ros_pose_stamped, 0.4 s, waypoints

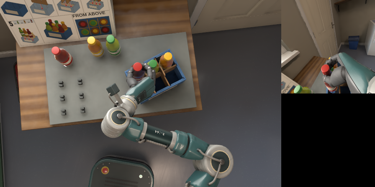R 624 -22 263, 69 31 -65, 40 -92 -1, 21, tips 15 29 124, 24 65 125, 6 65 125, -10 43 56, -22 42 51. Base. Camera 451 -65 1155, 10 2 -99, 16 -99 0
pose: {position: {x: 0.6241, y: -0.0220, z: 0.2628}, orientation: {x: -0.890, y: -0.183, z: -0.408, w: 0.090}}
gripper: {position: 0.0208}
thumb: {thumb_x: 0.0152, thumb_y: 0.0295, thumb_z: 0.1242}
index: {index_x: 0.0241, index_y: 0.0654, index_z: 0.1250}
middle: {middle_x: 0.0065, middle_y: 0.0651, middle_z: 0.1253}
ring: {ring_x: -0.0098, ring_y: 0.0429, ring_z: 0.0560}
little: {little_x: -0.0219, little_y: 0.0421, little_z: 0.0505}
base: {forward: 0.0000, left: 0.0000, turn_left: 0.000}

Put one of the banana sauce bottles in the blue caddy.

pose: {position: {x: 0.6236, y: -0.0220, z: 0.2438}, orientation: {x: -0.890, y: -0.182, z: -0.408, w: 0.088}}
gripper: {position: 0.0063}
thumb: {thumb_x: 0.0184, thumb_y: 0.0486, thumb_z: 0.1181}
index: {index_x: 0.0221, index_y: 0.0566, index_z: 0.1225}
middle: {middle_x: 0.0063, middle_y: 0.0558, middle_z: 0.1221}
ring: {ring_x: -0.0099, ring_y: 0.0427, ring_z: 0.0559}
little: {little_x: -0.0213, little_y: 0.0412, little_z: 0.0509}
base: {forward: 0.0000, left: -0.0002, turn_left: 0.000}
